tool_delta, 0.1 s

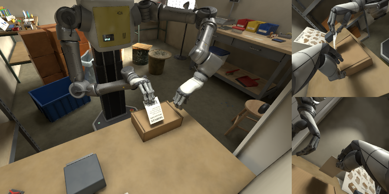R 36 434 509, 38 57 -73, 26 -82 -51, 0, tips 18 45 134, 25 58 135, 6 58 135, -11 55 131. L 199 479 548, 0 100 0, 85 0 52, 35, tips 14 -25 134, 25 -76 136, 7 -76 136, -11 -77 131. Base. Camera 618, 2 63 78, 100 -3 0

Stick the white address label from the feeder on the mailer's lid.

R538498502501501500500t496508498i499496498m500498499r500499500 L500500501500500500501t500500500i500500500m500500500 B500500500
